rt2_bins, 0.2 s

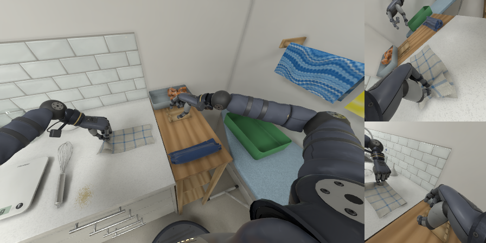R 567 -154 1043, 23 49 -84, 84 34 42, 26, tips 15 18 124, 15 75 125, 6 44 74, -10 40 66, -22 39 59. L 601 186 944, 0 0 -100, 4 100 0, 0, tips 14 -34 124, 17 -49 125, 7 -45 63, -10 -43 56, -22 -41 51. Base. Head -20 46. Camera 126 -28 1443, 66 -24 -72, -34 -94 0

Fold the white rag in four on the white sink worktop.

0 128 128 128 128 128 128 186 128 128 128 128 128 128 128 128 128 128 128 128 128 128 128 128 128 131 127 130 128 255 128 127 128 128 129 127 128 128 128 128 128 128 128 128 128 128 128 128 128 128
